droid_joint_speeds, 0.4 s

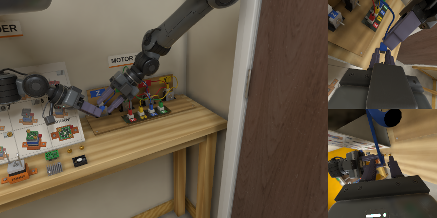R joints 66 51 -112 104 -36 24 -69, 286 -118 130, -36 68 -64, 28 -57 -77, 38. L joints -23 14 -45 113 -3 -37 18, 260 -92 112, 44 -63 -64, -56 -75 35, 19. Torso joints 747. Base. Camera -428 -457 479, 88 16 -44, 16 -99 -2

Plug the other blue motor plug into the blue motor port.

[-0.01, -0.04, 0.01, 0.00, 0.01, -0.05, 0.02, 0.60, 0.00, 0.00, 0.00, 0.00, 0.00, 0.00, 0.00, 1.00, 0.000, 0.000, 0.000, 0.000]
